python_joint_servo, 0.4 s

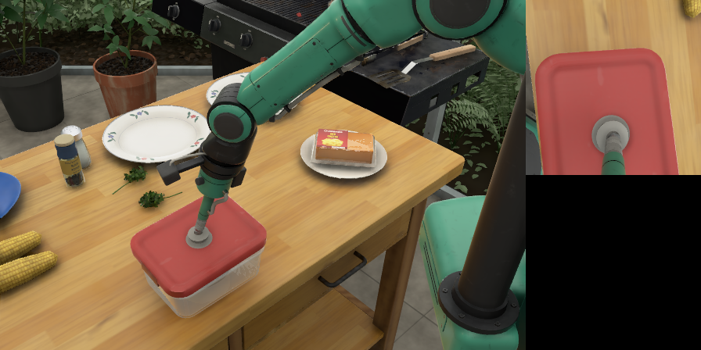R joints -80 38 7 88 -1 29 126, 162 557 95, 6 29 -96, 71 66 25, 0. Torso joints 766. Camera -497 395 733, 80 6 -60, 7 -100 0
arm.servo_j([-1.389, 0.666, 0.125, 1.540, -0.012, 0.511, 2.199])
arm.gripper.move(0.000)
torso.move(0.766)

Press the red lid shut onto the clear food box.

arm.servo_j([-1.381, 0.685, 0.138, 1.536, -0.006, 0.478, 2.185])
